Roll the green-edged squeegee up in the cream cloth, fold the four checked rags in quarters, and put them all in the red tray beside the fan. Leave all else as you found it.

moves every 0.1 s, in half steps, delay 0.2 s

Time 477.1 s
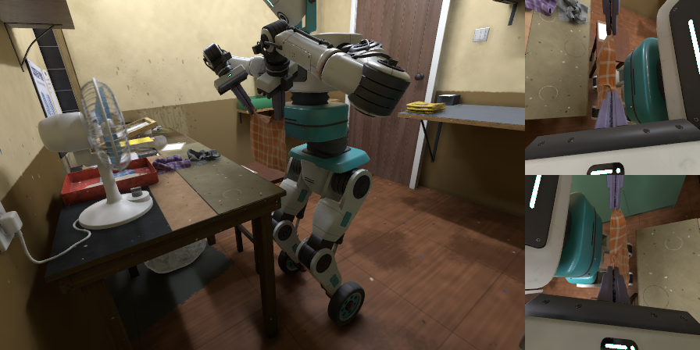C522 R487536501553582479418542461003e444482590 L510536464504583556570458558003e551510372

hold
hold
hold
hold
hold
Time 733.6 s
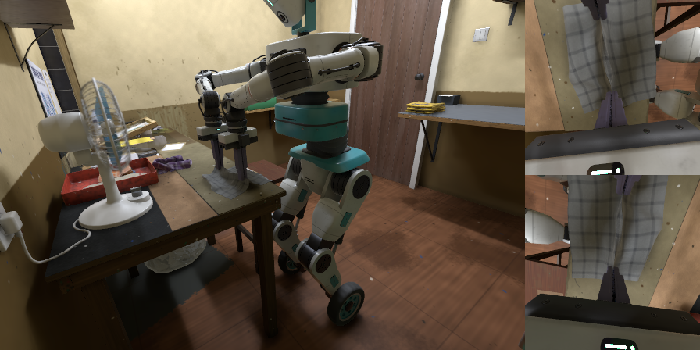C522 R450587490501600500420501440002e431506562 L475587457502600501579498562002e512502394

R529458519505508493500 L515460510505510493500
R531462520506504489500 L522462515505506491500
R533464521507502488500 L531462520508502490500
R535464522508500486500e501492503 L535462522509500488500e504484495
R535462522506500485500e502480507 L535464522509500486500
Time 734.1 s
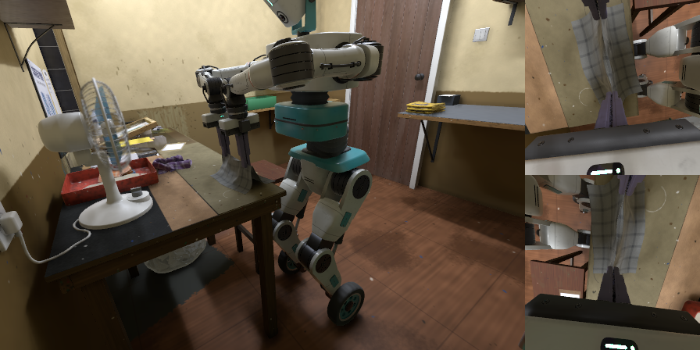C522 R458575495506600503416507446002e431501565 L480575460507600504584492553002e513497393

R536464524506500485500 L536464524509500486500
R538468525508500486500 L538468525511500489500
R541478526508500484500 L541478526511500487500
R547488528507500481500 L546488530512500485500
R548492531507500481500 L548492531514500486500
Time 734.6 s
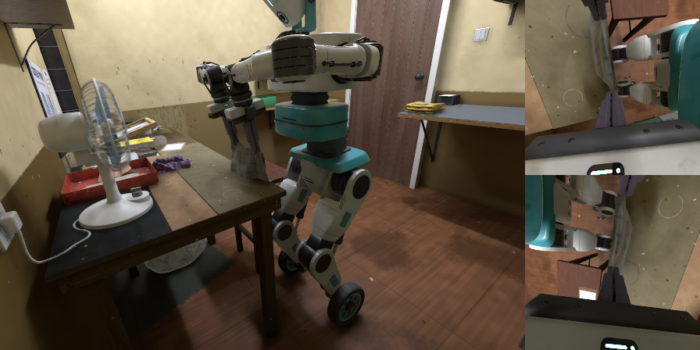C522 R467566502519598509418521447002e432497567 L490565466517598513583479552002e514495392

R546492530506500483500 L544492530513500488500
R536494522505500487500 L536494522511500489500
R524496516504500491500 L526496516507500492500
R512498509 L514498509e500496500
hold
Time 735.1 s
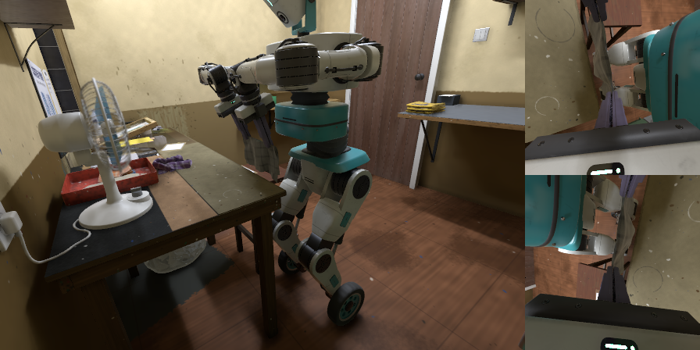C522 R479563509533593515422536449002e433499571 L502563474528593523579464549002e516499391

hold
hold
hold
hold
hold
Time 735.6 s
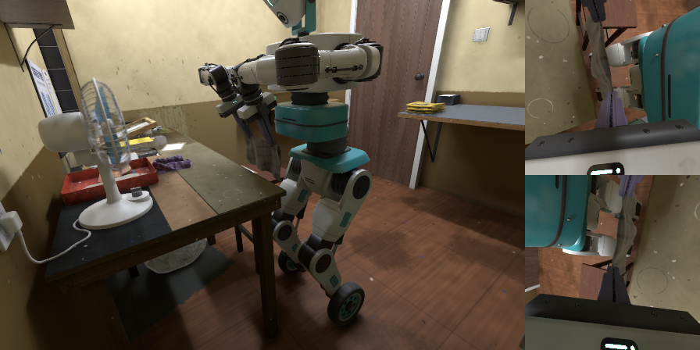C522 R481562510535592515423538449002e433499571 L503562475530592525579462548002e516498390

hold
hold
hold
hold
hold
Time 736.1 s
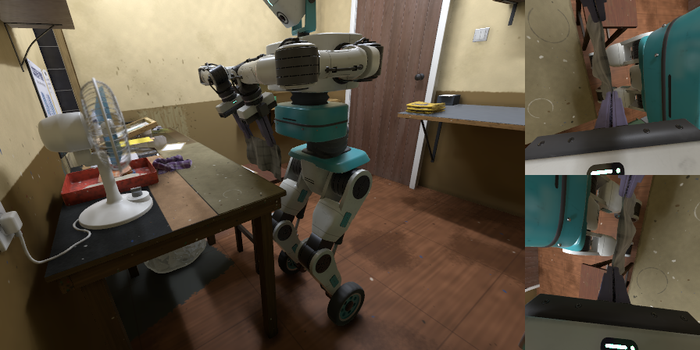C522 R481563510535592515423538449002e433499571 L503562475530592525579462548002e516498391

hold
hold
hold
hold
hold
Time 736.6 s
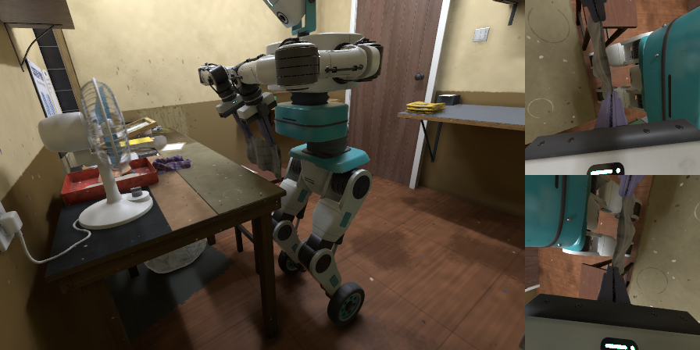C522 R481563510535592515423538449002e433499571 L503562475530592525579462548002e516498390

hold
hold
hold
hold
hold
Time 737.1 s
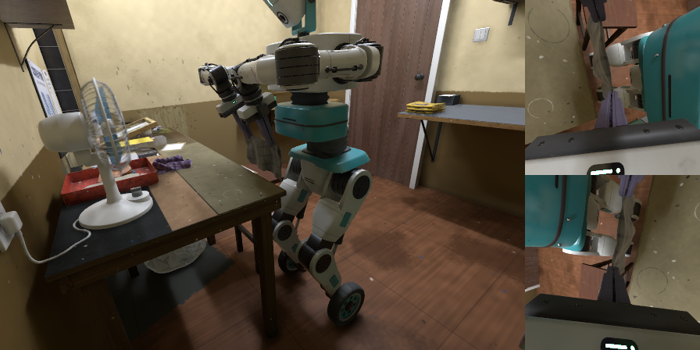C522 R481563510535592515423538449002e433499571 L503562475530592525579462548002e516498390

R502514501501500498500 L500512500501500498500
R502528501 L502528501
R504542501501500498500 L504542501503500499500
R504550501501500498500e501518498 L503550503503500499500
R500552500503500497500e499520497 L502552501503500497500
R498548499501500496500e501518492 L498550499
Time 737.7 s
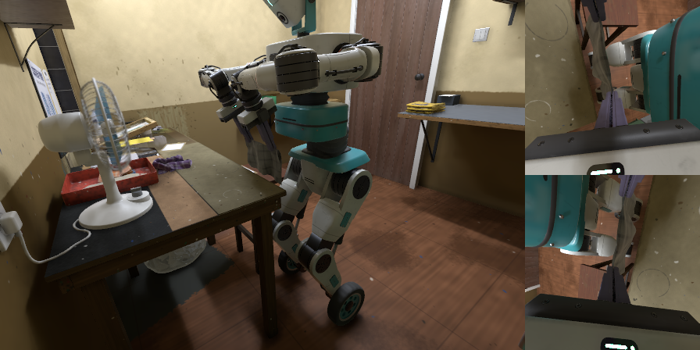C522 R481568511536592516423539449002e433502571 L504568475531592525578460548002e516502390

R498546499501500496500 L496546499503500497500
R497542497501500496500 L499542497503500497500
R491536495501500496500 L491536495503500497500
R486528491501500496500 L486530491501500496500
R481522488503500497500 L482524487501500496500
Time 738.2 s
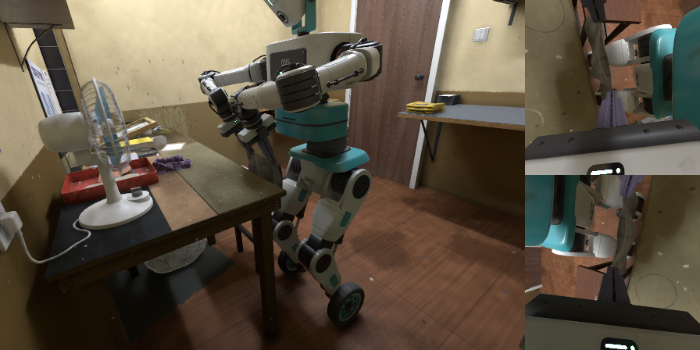C522 R481581510540590518425543450002e433507569 L503581475534590528577457547002e517510391

R478520485 L478518485501500496500
R478518485503500499500 L478516485
R476516484503500497500 L477516487501500498500
R474512484503500499500 L474514484499500497500
R471508481502500501500 L469510480
